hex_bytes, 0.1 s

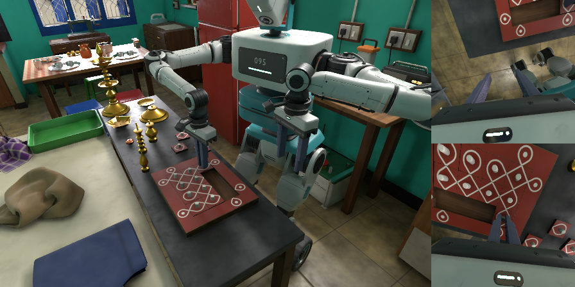R -76 597 783, 0 100 0, -64 1 76, 12. L 202 488 642, 0 100 0, -45 0 89, 70. Base. Camera 634, -3 55 84, 100 5 0

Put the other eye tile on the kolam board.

800800800800800800C43800800800800800800749800800800
